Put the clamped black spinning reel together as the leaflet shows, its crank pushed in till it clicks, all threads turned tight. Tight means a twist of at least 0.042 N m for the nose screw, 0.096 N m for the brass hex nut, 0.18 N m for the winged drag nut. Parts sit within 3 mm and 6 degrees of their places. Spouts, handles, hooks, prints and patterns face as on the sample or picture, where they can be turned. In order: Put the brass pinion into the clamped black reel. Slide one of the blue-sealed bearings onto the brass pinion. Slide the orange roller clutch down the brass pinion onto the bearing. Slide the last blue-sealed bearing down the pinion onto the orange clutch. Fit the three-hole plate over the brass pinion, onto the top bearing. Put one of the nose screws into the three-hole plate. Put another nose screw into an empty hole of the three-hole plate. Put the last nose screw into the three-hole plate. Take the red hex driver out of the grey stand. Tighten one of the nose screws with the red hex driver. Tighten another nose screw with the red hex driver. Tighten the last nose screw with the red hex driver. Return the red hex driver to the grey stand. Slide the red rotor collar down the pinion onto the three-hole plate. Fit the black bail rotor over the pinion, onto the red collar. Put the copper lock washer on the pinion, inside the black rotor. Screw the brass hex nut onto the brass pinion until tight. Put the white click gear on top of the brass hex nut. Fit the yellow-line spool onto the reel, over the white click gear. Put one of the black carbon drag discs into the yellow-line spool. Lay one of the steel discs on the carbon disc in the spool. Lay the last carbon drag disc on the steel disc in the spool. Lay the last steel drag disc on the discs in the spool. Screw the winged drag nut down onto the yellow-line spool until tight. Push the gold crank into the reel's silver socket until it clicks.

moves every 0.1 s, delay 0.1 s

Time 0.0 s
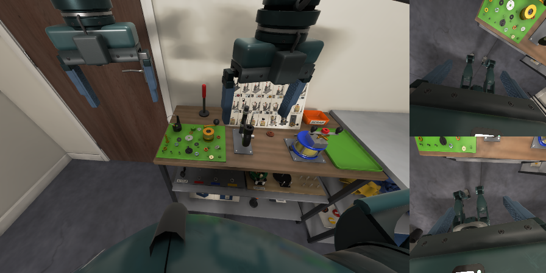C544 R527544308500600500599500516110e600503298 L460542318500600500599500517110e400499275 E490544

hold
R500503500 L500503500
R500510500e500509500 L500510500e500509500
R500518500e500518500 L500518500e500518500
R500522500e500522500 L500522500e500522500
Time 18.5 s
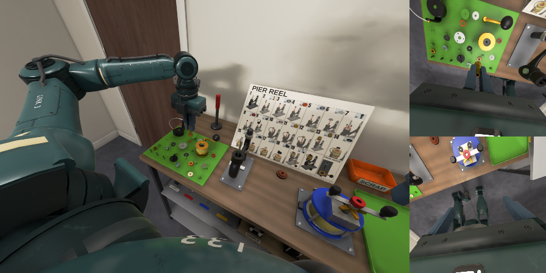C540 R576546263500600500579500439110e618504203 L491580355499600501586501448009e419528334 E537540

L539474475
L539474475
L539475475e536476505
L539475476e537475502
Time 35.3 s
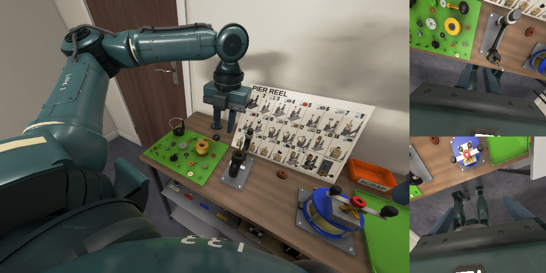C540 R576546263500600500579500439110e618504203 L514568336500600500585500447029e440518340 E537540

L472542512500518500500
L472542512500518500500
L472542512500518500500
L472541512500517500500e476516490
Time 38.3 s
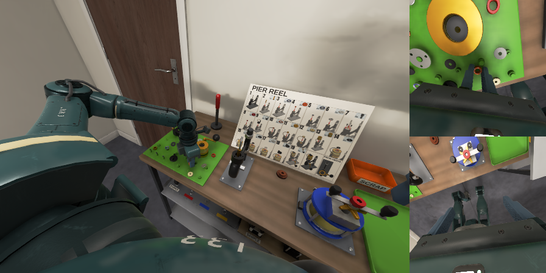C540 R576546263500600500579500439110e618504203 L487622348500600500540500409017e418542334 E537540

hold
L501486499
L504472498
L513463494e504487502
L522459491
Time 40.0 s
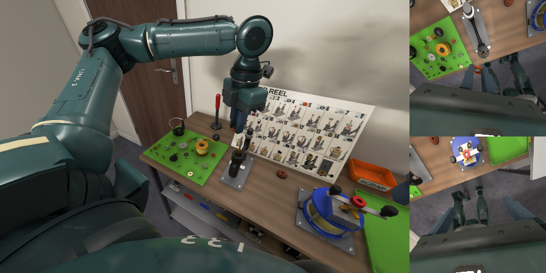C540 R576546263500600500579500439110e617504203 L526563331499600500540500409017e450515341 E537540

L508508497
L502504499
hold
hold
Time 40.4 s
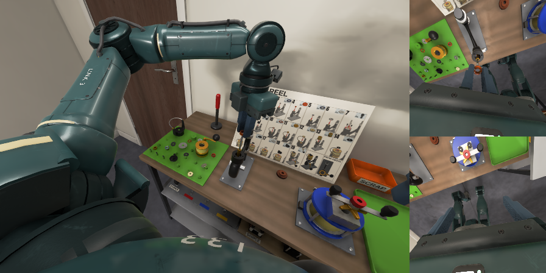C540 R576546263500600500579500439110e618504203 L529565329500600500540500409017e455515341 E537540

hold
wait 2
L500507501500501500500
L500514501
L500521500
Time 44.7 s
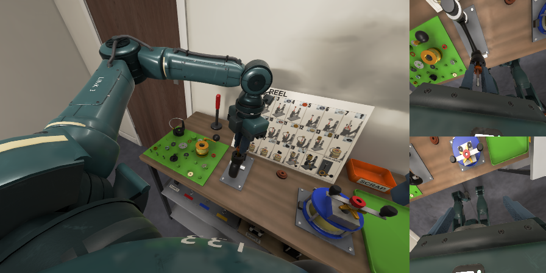C540 R576546263500600500579500439110e618504203 L529581329500600500540500409017e456521343 E537540

hold
hold
hold
L500501500
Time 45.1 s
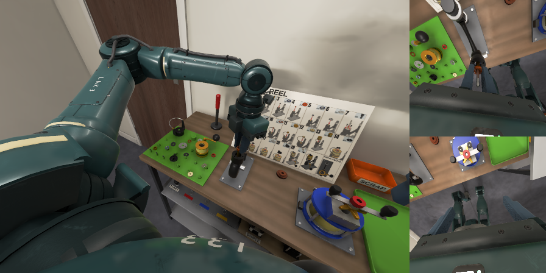C540 R576546263500600500579500439110e618504203 L529581329500600500540500409017e456521343 E537540

L500502500
L500504500
L500504500
L500504500
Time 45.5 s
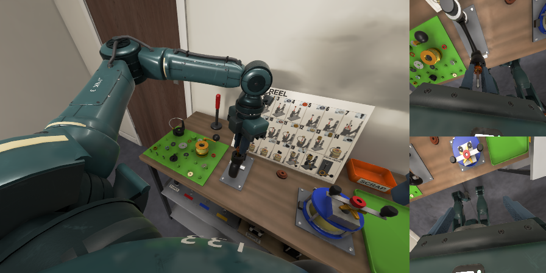C540 R576546263500600500579500439110e618504203 L529582329500600500540500409017e456522343 E537540

L500503501
L500503501
L500504500
hold
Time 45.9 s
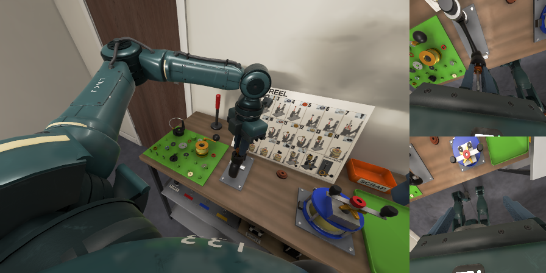C540 R576546263500600500579500439110e618504203 L529583329500600500540500409017e456522344 E537540

hold
L500502500
L500501500
L500502500
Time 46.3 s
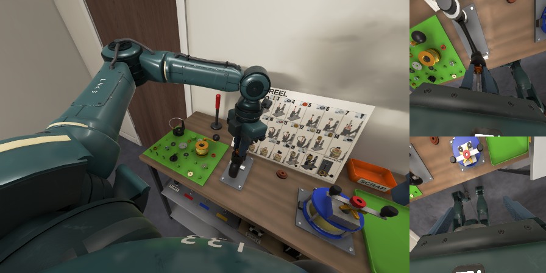C540 R576546263500600500579500439110e618504203 L529585329500600500540500409017e456523344 E537540

L500503500
L500503500
L500503500
L500504500
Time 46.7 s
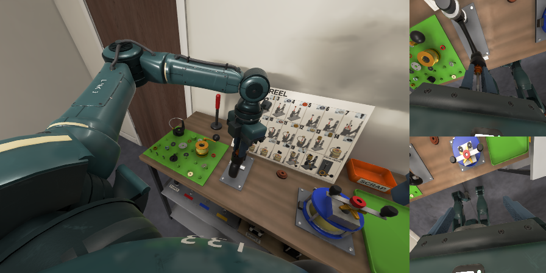C540 R576546263500600500579500439110e618504203 L529586329500600500540500409017e456523344 E537540

L500504500
L500504500
L500504500
L500504500
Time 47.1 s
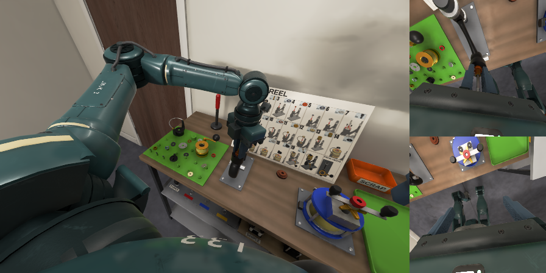C540 R576546263500600500579500439110e618504203 L529587329500600500540500409017e456524344 E537540

L500505500
hold
hold
L499504500499500501500
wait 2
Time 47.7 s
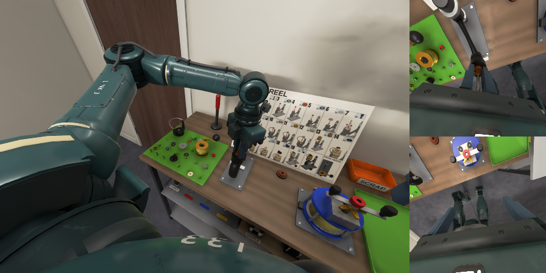C540 R576546263500600500579500439110e618504203 L529587330499600500540500409017e456524344 E537540

L500500500500500500500
hold
hold
hold
hold
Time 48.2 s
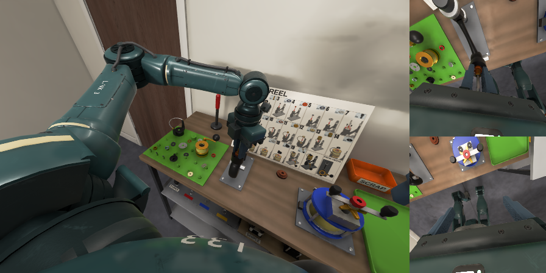C540 R576546263500600500579500439110e618504203 L529587329499600500540500409017e456524344 E537540

L500500500500500500510
L500500500500500500509
hold
hold
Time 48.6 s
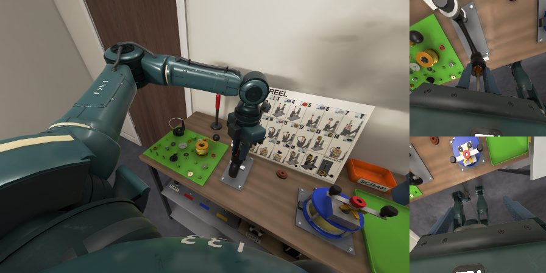C540 R576546263500600500579500439110e618504203 L529587329499600500540500409026e456524344 E537540

hold
L500489500
L500475500
L500465500
L500460500
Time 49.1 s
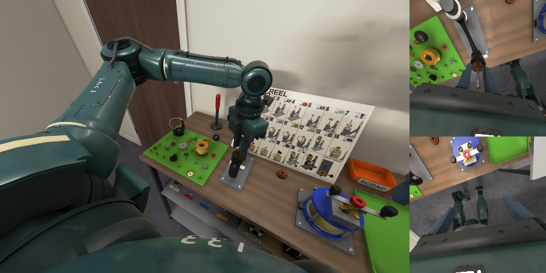C540 R576546263500600500579500439110e618504203 L529580329499600500540500409026e456522344 E537540

L500457500e499481494
L498457501500500500503e498480493
L485478508
L470505517
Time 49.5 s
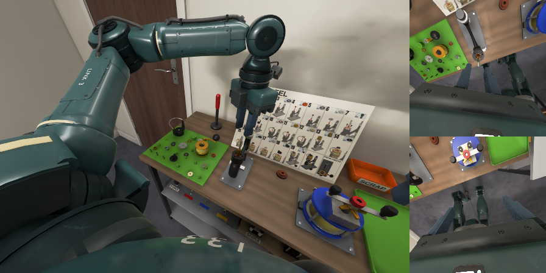C540 R576546263500600500579500439110e617504203 L528562330500600500540500408029e455515341 E537540

L461522523
L460526523
L460527522
L461526521e462518491
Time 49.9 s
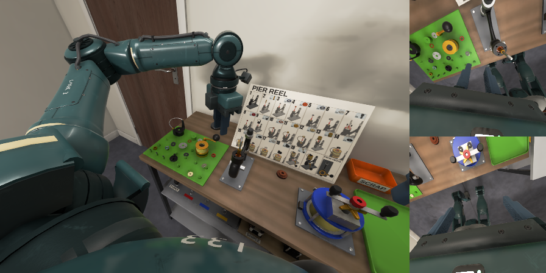C540 R576546263500600500579500439110e618504203 L512571340500600499540500409029e439522341 E537540

L461526522e462516488
L461526522
L461526522
L461526522
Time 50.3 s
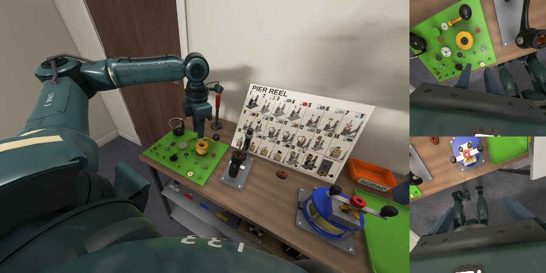C540 R576546263500600500579500439110e618504203 L494582349500600499540499408029e422530336 E537540

L462526522
L461525522
L461525522
L461526522
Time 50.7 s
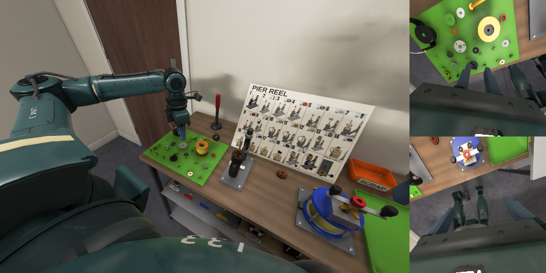C540 R576546263500600500579500439110e618504203 L477594359500600499540499408029e410537329 E537540

L462526521
L463525521
L471523516
L483520510
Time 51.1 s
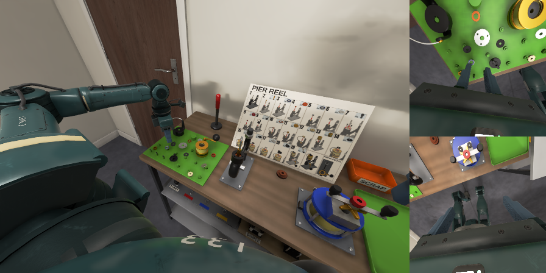C540 R576546263500600500579500439110e618504203 L460605369500600499540499409029e403541323 E537540

L493513504
hold
L500500500
hold
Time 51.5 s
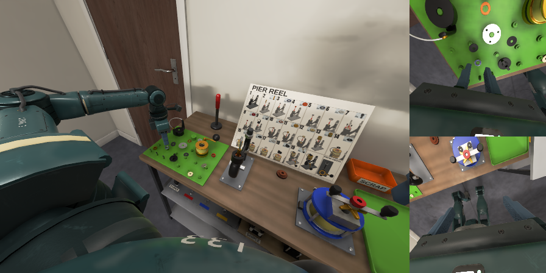C540 R576546263500600500579500439110e618504203 L457610370500600499540500408029e402542322 E537540

hold
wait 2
L501509500
L501518500500501500500
L500521500
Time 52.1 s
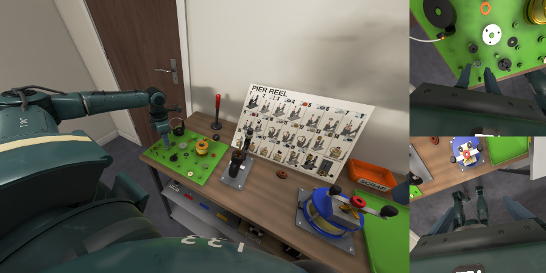C540 R576546263500600500579500439110e617504203 L458612370500600499540500408029e402542322 E537540

L499519500
L500514500
L500509500
L500504500
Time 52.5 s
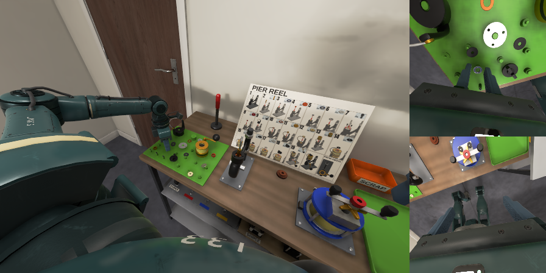C540 R576546263500600500579500439110e618504203 L458620370500600499539500408029e404543323 E537540

hold
hold
L500500500500500500470
hold
hold
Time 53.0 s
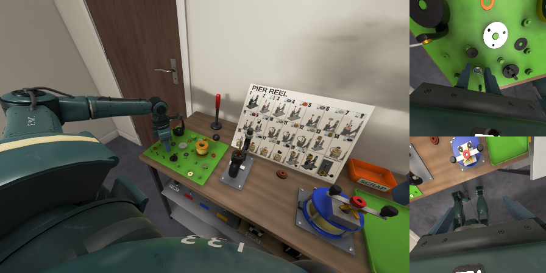C540 R576546263500600500579500439110e618504203 L458620370500600499540500408026e404543323 E537540

hold
hold
hold
L502487498
L506473496
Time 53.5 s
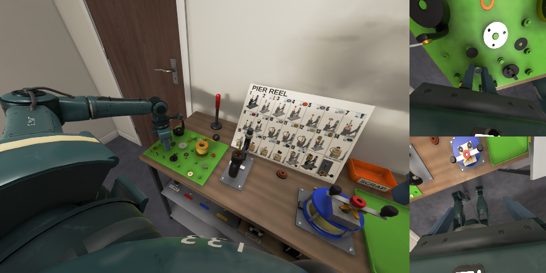C540 R576546263500600500579500439110e618504203 L458620370500600499540500408018e404543323 E537540

L519468489
L532469483
L538469480500500500500e511491511
Re500497500 L538469478e514488513
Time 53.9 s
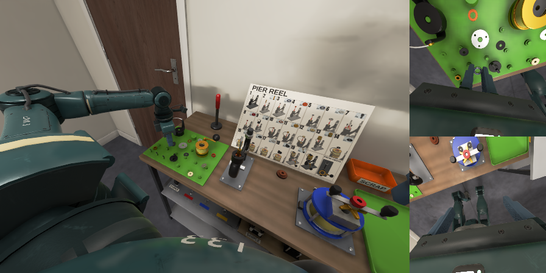C540 R576546263500600500579500439110e618504203 L466608366500600500540500408018e404542324 E537540

L538470478
L538470479
L537470480
R500500500 L538470479e526483516
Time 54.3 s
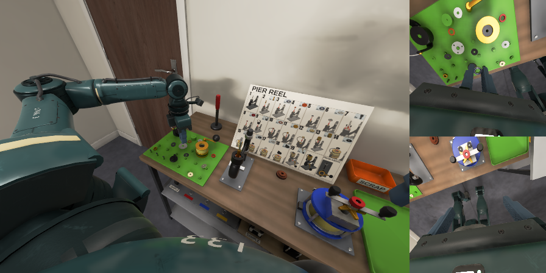C540 R576547263500600500579500439110e618504203 L482595356499600500540500408018e412538330 E537540

L538470479
L537470479
L537470479
L538470479
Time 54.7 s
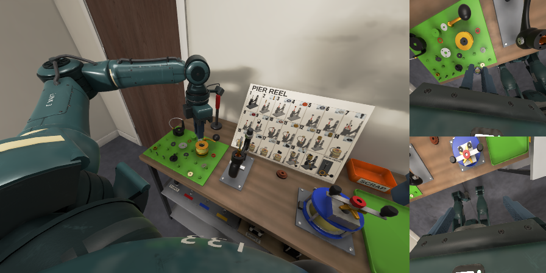C540 R576546263500600500579500439110e617504203 L499581347499600500540500408018e424529337 E537540

L538470479e536477508
L538472479e537476505
L539477477e540479503
L539485477
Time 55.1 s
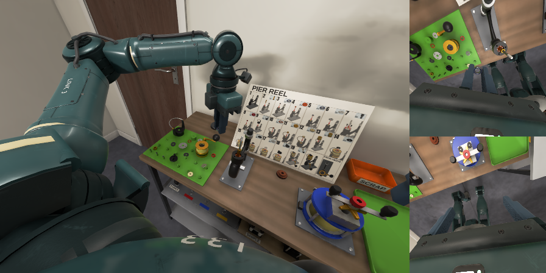C540 R576546263500600500579500439110e617504203 L515568337499600500540500408018e441520341 E537540

L531497483
L519508490
L508508496
L502503499
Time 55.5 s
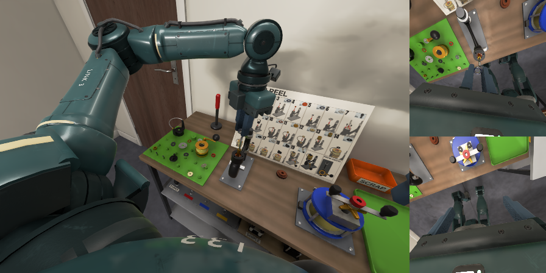C540 R576546263500600500579500439110e617504203 L529565330499600500540500408018e455515341 E537540

hold
hold
hold
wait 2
L500507500
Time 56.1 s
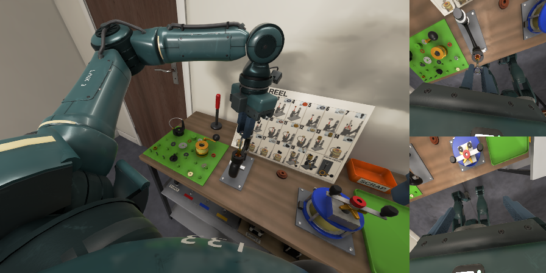C540 R576546263500600500579500439110e617504203 L529566329500600500540500408018e455516342 E537540

L500515500
L500522500
L500525500
L500524500
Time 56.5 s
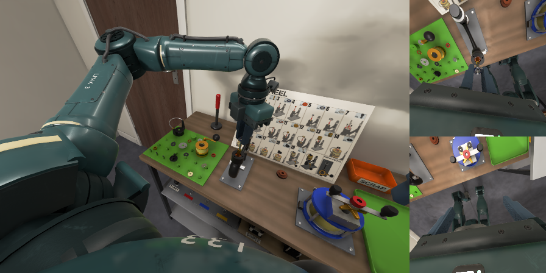C540 R576546263500600500579500439110e617504203 L529573329499600500540500408018e455518342 E537540

L500519500e502504501
L500510500
L500503500
hold
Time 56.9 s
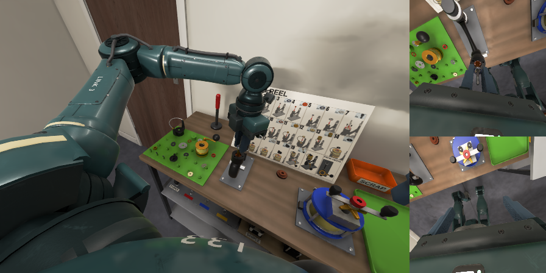C540 R576546263500600500579500439110e617504203 L529580329500600500540500408018e455521343 E537540

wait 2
L500500500
L500501500
L501503500
L500505500
L500506500
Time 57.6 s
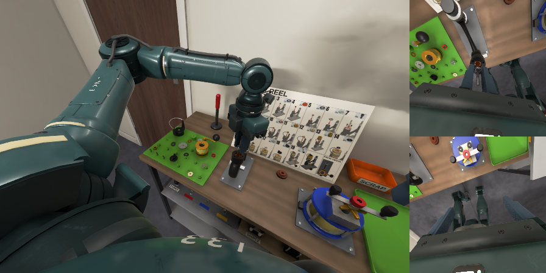C540 R576546263500600500579500439110e617504203 L529581329500600500540500408018e456521343 E537540

L500506500
L500505500
L500505500
L500505500
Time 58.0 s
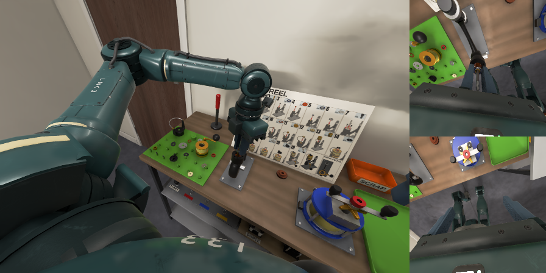C540 R576546263500600500579500439110e617504203 L529583329500600500540500408018e456522344 E537540

L500505500
L500505500
L500505500
L500505500
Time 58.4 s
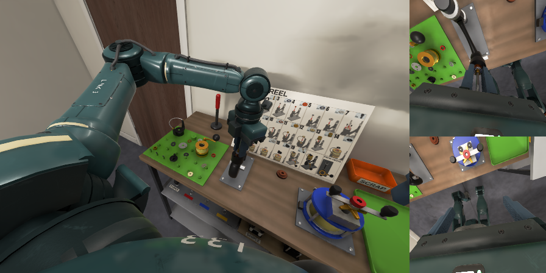C540 R576546263500600500579500439110e617504203 L529586329500600500540500408018e456523344 E537540

L500505500
hold
hold
L500501500500500500510
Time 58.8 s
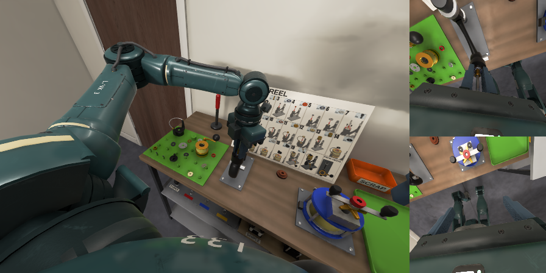C540 R576546263500600500579500439110e617504203 L529587329500600500540500408018e456524344 E537540

L500501500500500500509
hold
hold
L500498499
L500487499
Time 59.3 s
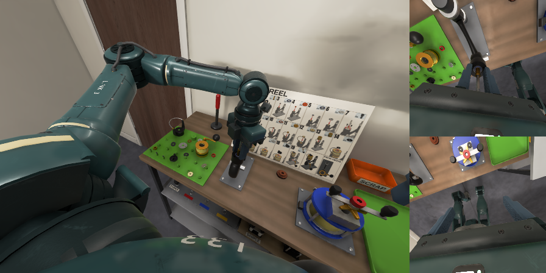C540 R576546263500600500579500439110e617504203 L529587329500600500540500408026e456524344 E537540

L500474500
L500464500
L500460501e497482495
L497461503e496482494
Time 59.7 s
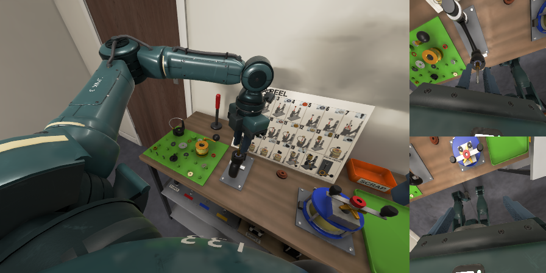C540 R576546263500600500579500439110e617504203 L529577329500600500540500408027e455521343 E537540

L491466507500500500525
L479484517
L468504527
L465519529
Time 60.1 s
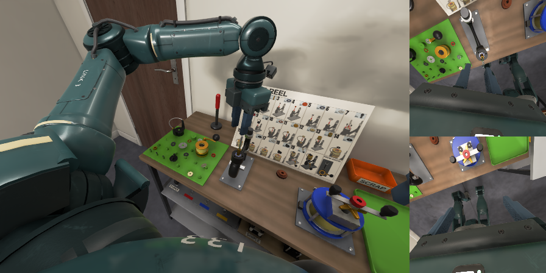C540 R576546263500600500579500439110e617504203 L524564333500600500540500408036e450516341 E537540

L467527527
L469530526e470517496
L469530526e471515494
L468530527e473517493
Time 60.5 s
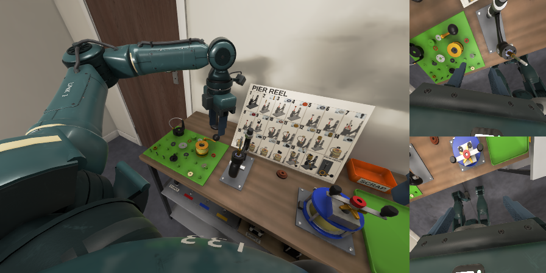C540 R576546263500600500579500439110e617504203 L510574346500600500540500408052e435525340 E537540

L468530526e475516492
L468530526
L468530527
L469530526
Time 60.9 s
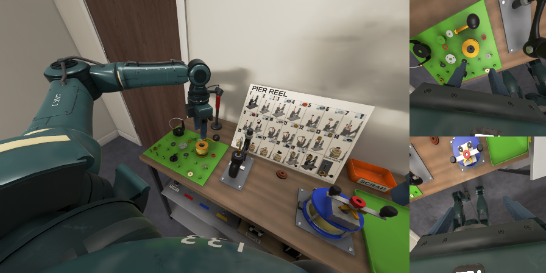C540 R576546263500600500579500439110e618504203 L496588358500600499540499408052e423532337 E537540

L469530526
L469529526
L470529525
L479525517
